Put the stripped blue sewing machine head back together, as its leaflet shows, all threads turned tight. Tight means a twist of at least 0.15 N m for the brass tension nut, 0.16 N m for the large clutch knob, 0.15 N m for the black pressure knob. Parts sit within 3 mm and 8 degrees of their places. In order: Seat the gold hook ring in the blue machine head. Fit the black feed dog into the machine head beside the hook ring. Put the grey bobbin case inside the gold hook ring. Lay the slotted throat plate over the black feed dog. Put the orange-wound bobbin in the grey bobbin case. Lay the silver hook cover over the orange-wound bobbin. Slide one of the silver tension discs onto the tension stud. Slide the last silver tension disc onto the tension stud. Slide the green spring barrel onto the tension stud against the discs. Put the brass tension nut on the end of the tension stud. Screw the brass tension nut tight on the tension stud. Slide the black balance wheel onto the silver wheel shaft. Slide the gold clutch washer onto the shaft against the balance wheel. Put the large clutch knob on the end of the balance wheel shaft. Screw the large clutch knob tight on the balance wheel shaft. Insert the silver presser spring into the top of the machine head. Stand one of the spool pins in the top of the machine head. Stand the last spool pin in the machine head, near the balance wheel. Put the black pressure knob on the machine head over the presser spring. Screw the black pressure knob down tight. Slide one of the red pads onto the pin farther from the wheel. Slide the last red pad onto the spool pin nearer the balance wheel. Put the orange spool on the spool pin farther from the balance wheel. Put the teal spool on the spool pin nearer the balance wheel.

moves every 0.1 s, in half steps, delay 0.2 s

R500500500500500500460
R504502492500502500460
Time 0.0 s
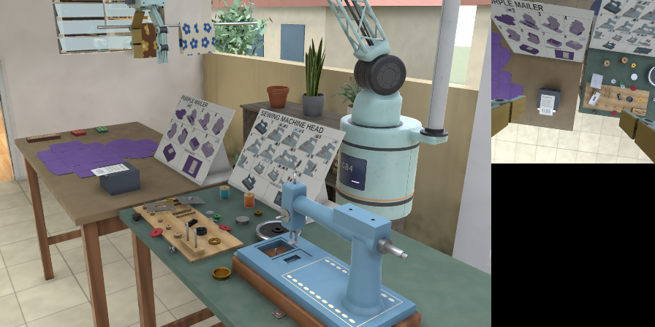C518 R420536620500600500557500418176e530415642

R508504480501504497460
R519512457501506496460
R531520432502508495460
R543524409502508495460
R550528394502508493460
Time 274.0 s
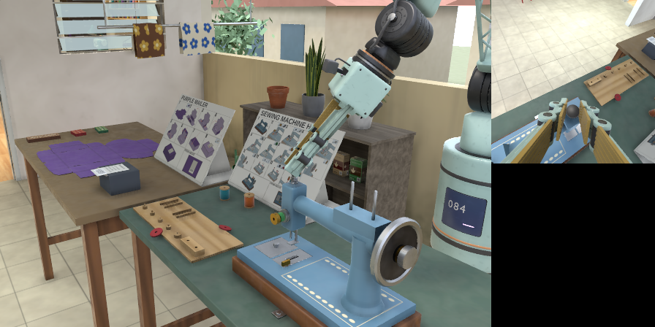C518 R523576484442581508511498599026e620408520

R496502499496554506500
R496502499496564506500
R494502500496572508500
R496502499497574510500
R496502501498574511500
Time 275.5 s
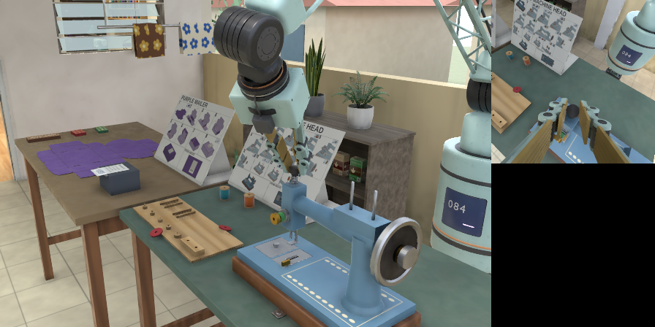C518 R521576483533580550585497448025e577445497

R497502503503580503500
R499502503503578503500
R499502503503578503500
R499502503503578503500
R499502503503578501500
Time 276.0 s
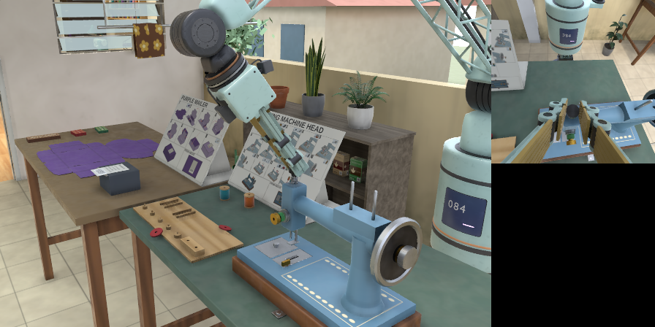C518 R521576484557580516529498404025e564449513

R499502503504578501500
R499502503504578501500
R499502503504578499500
R501502502506578498500
R500502500505576496500
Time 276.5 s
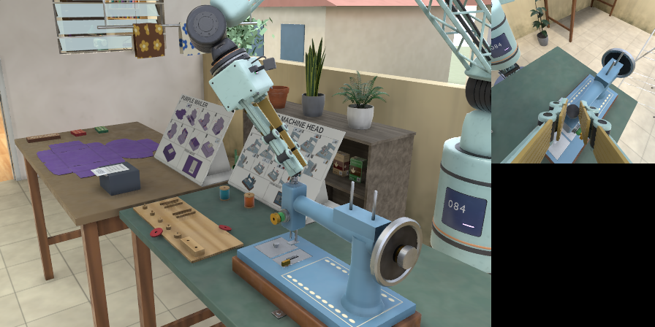C518 R521576485552580472456497410025e565438534

R500502500505576496500
R500502500505574496500
R499502498507574495500
R499500498506574494500
R499500496504572492500
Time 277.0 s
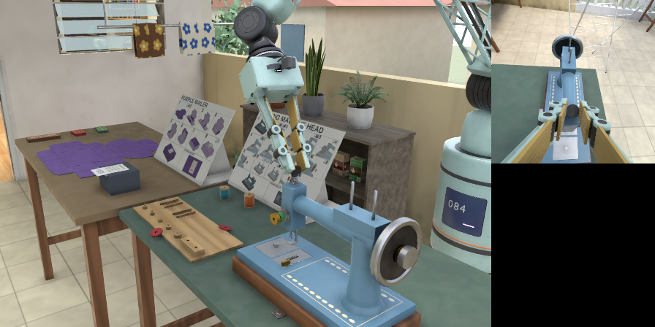C518 R522577485519579442407496464025e580423549

R499500496503566490500
R499500496503558490500
R499500496504550492500
R499500496500548494500
R497500497499542492500
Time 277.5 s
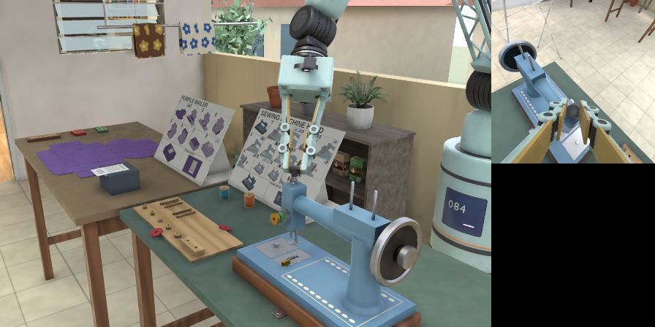C518 R522577485481579442404497527025e599411550

R497500499499536492500
R497500499500532494500
R497500499497530499500
R497500499499528496500
R497500499500524494500
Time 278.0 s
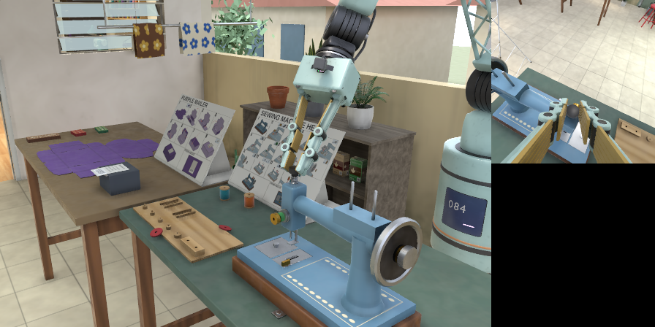C518 R523577485461579453421497562025e608407545

R498500501499522498500
R498500501496518499500
R498500501497514497500
R498500501499512496500
R498498501498510501500
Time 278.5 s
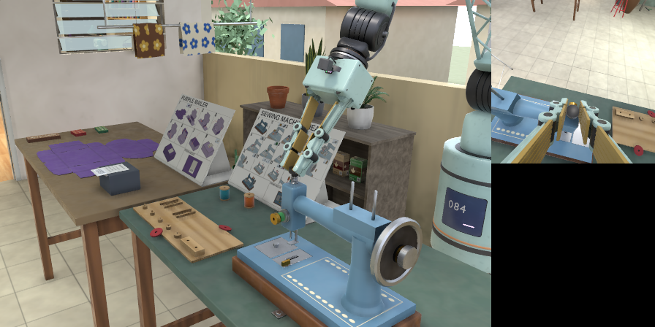C518 R523577485453580463436499577025e613405540

R498494501
hold
hold
R499494503500502500510
hold
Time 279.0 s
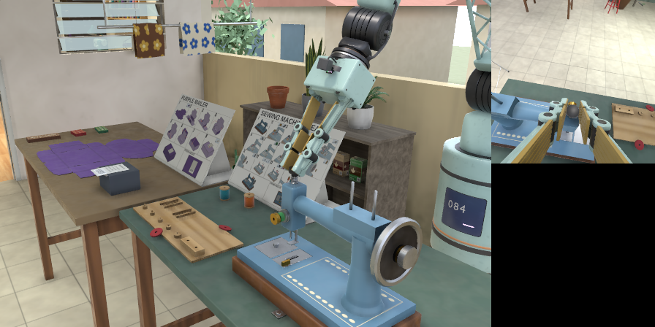C518 R523577485452580465440500580025e614405539

hold
hold
R499496498
R500480500
R500468500501494502500
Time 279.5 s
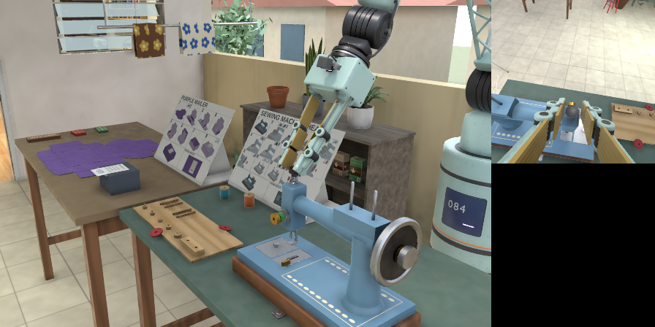C518 R523576485452580465441500581035e615405539

R501462502505486507500
R500464500511474513500
R501468497517460519500
R499472498521448524500
R499478498522442526500
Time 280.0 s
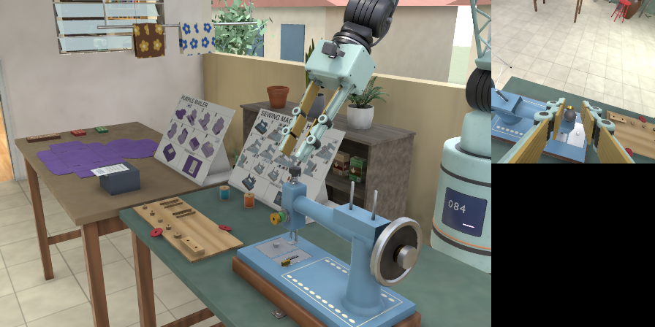C518 R523568485451579463433493574035e621402543

R500482500522442528500
R497486499524442528500
R500488500524442528500
R497492499524440528500
R499494498524440526500
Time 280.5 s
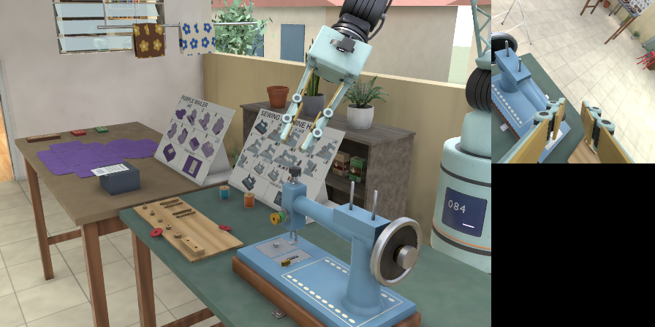C518 R523562484453576455412462528035e623400547

R499496498524440526500
R500500500522442526500
R500502500522442526500
R497502499522440528500
R498502501522440526500
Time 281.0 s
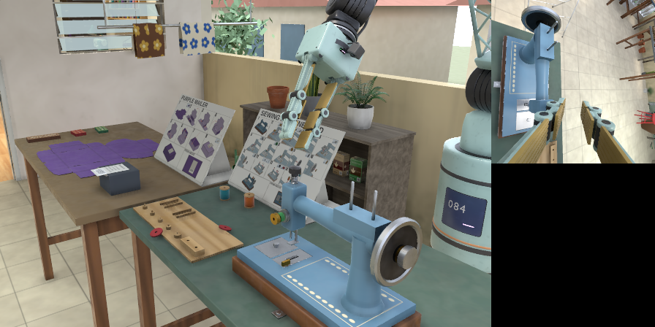C518 R523561484461576448428440465035e621401550

R500502500522440526500
R499504498522440526500
R499504498520440527500
R497506499519438525500
R500506500521438524500
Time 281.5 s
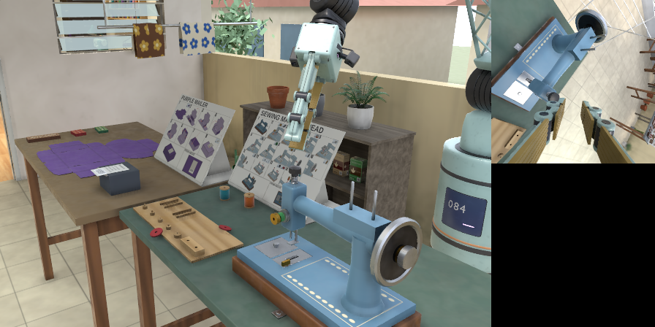C518 R522562484472579445477439424035e617402551

R500508500521440524500
R502508499519440525500
R499506498519438523500
R499508498519438523500
R499508498519438523500
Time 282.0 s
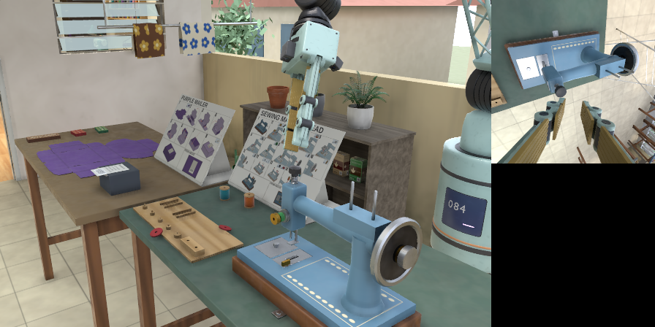C518 R522563484482583447532454417035e612404551

R500510500518438521500
R500510500520436521500
R498508501520436521500
R499508498520436521500
R499510498519436519500
